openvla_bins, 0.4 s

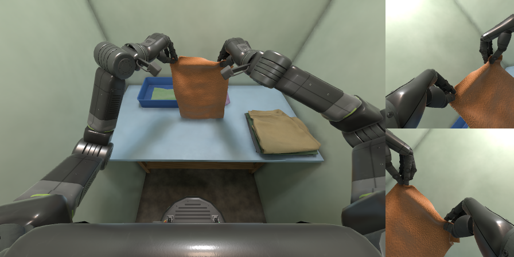R 113 -258 496, -21 -8 98, -23 -97 -12, 0, tips 16 38 125, 22 55 127, 1 51 126, -13 47 122, -28 49 109. L -74 -264 488, 35 -2 94, -39 91 17, 0, tips 14 -41 125, 23 -53 126, 4 -54 126, -13 -47 122, -28 -48 110. Base. Head 0 52. Camera 592, 0 -59 -81

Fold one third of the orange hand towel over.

114 89 127 136 125 130 0 128 128 128 128 128 128 128 128 128 128 128 128 128 128 128 113 89 128 137 128 118 0 128 128 128 128 128 128 128 128 128 128 128 128 128 128 128 128 128 128 128 128
